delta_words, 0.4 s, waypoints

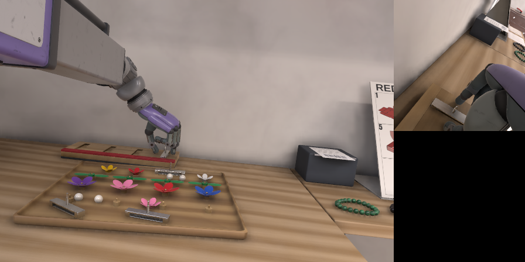R -68 186 800, 1 96 26, 100 -1 -2, 13, tips 15 25 122, 15 70 123, 6 36 87, -8 31 78, -18 32 70. Base. Camera 225, 1 16 99, 100 -9 0

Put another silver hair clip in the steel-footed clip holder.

R right 1 up 20 near 6 tipnear 1 open 6t500495500i500505500m500500500r500500499l500501501
